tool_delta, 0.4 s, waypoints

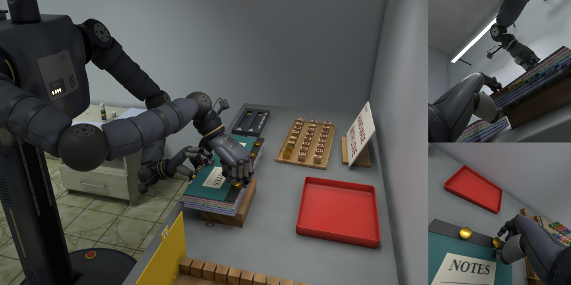R 50 541 849, 0 100 0, 85 0 -52, 19, tips 15 23 124, 16 71 126, 7 44 75, -10 40 66, -21 39 60. L -26 585 991, 94 18 -30, -18 98 5, 35, tips 15 -21 124, 24 -71 125, 7 -71 125, -11 -43 55, -22 -42 51. Base. Camera 1433, -1 45 89, 100 2 0

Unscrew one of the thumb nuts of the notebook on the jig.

R500500504500500528493t500505500i500495500m500500500r500500500l500500500 L500501499499500500485t505455480i497522493m498518493r501500499l501500500 B500500500
